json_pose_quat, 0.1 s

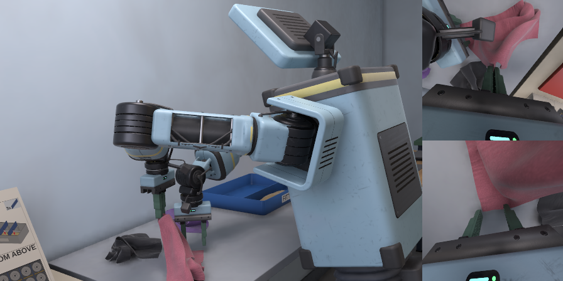R 419 129 34, 0 0 -100, 76 65 0, 47. L 444 243 152, 1 -1 -100, -18 98 -1, 2. Base. Camera -446 1148 534, 60 -79 -14, -80 -60 -5
{"right": {"position": [0.419, 0.129, 0.034], "rotation": [0.001, -0.417, -0.909, 0.001], "gripper": 0.047}, "left": {"position": [0.444, 0.243, 0.152], "rotation": [0.003, -0.092, 0.996, -0.006], "gripper": 0.002}, "base": [0.000, 0.000, 0.000]}

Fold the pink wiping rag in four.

{"right": {"position": [0.417, 0.127, 0.039], "gripper": 0.050}, "left": {"gripper": 0.000}}
